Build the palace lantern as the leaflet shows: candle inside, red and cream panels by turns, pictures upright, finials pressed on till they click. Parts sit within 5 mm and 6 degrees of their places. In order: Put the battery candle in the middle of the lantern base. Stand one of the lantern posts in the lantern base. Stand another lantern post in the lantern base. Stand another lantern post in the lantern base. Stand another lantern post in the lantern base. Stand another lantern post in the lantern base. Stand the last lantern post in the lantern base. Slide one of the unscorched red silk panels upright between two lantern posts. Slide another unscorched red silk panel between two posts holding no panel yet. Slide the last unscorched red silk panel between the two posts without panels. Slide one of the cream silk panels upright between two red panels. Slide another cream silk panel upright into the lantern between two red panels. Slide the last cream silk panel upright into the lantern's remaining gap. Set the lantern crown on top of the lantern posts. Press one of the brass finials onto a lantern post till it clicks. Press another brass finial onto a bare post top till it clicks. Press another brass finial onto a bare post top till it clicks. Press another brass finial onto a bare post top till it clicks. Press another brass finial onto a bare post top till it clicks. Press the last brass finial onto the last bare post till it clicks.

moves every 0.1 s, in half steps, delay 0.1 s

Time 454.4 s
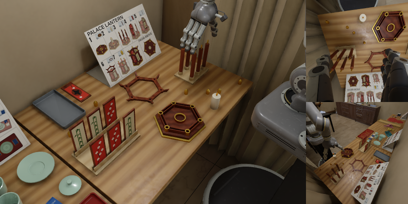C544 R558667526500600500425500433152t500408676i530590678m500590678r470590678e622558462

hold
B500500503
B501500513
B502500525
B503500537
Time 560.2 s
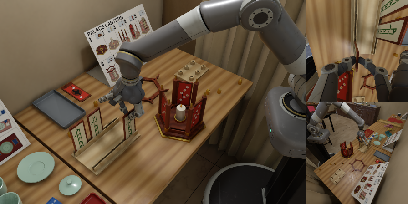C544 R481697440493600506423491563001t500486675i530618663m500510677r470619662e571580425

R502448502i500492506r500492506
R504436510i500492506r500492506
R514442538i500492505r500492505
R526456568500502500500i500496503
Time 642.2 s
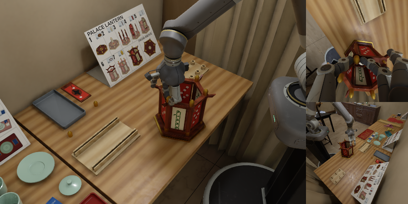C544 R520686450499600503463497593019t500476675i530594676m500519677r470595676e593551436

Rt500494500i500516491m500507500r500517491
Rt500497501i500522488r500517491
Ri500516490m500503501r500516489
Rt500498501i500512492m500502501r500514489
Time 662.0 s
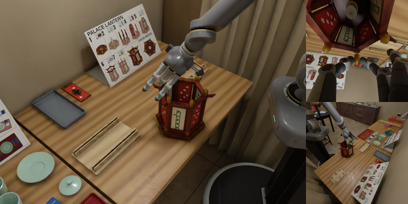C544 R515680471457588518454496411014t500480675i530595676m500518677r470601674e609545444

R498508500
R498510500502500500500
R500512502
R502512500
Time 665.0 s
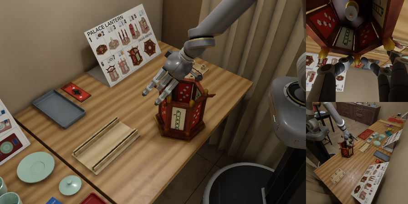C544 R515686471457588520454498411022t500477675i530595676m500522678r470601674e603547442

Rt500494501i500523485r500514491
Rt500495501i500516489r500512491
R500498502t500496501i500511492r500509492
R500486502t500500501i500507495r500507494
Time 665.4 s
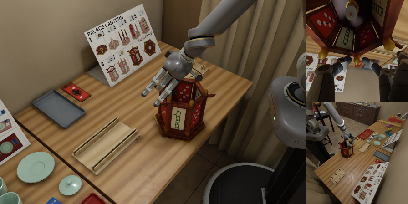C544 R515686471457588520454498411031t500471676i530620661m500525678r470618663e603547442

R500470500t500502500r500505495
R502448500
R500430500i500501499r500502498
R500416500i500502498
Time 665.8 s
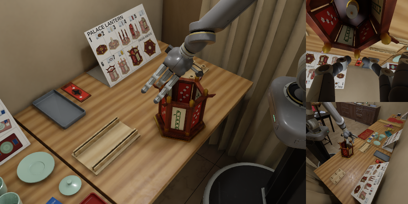C544 R515677472457588520454498411031t500471676i530623659m500525678r470623658e613544443

R500412498
R500428498
R498452500i500503497
R496476500
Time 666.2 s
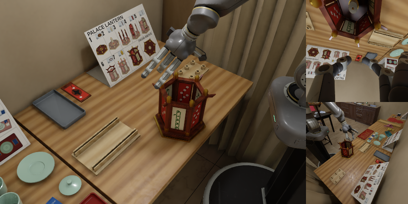C544 R515660471457588520454498411030t500472676i530622659m500525678r470625657e623542438

hold
hold
hold
hold
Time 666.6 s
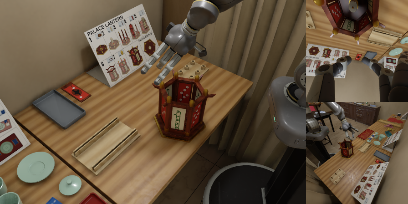C544 R515658471457588520454498411030t500472676i530622659m500525678r470625657e623541438

hold
hold
hold
hold
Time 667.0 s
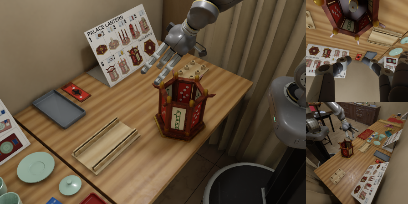C544 R515658471457588520454498411030t500472676i530622659m500525678r470625657e623541438

hold
hold
hold
hold
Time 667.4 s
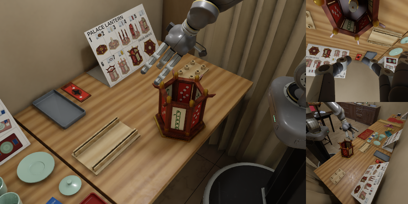C544 R515658471457588520454498411030t500472676i530622659m500525678r470625657e623541438

done
